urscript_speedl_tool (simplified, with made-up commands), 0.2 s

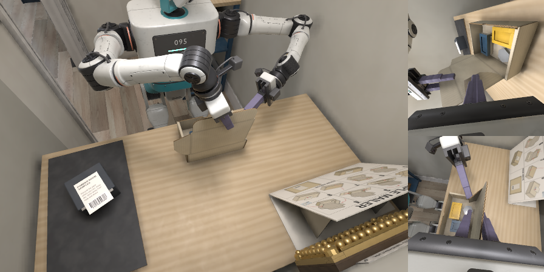R 103 528 401, 40 91 13, 32 0 -95, 26. L 165 589 459, -65 39 -66, 40 90 14, 0. Base. Camera 751, 5 84 54, 100 -6 0

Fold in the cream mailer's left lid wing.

right: speedl(in_tool([0.000, 0.005, -0.191, 0.00, 0.00, 0.00]), a=5)
right: rq_move(202)
left: speedl(in_tool([0.006, -0.006, -0.114, -0.48, 0.27, 0.18]), a=5)
left: rq_move(255)
set_base([0.000, 0.000, 0.00])
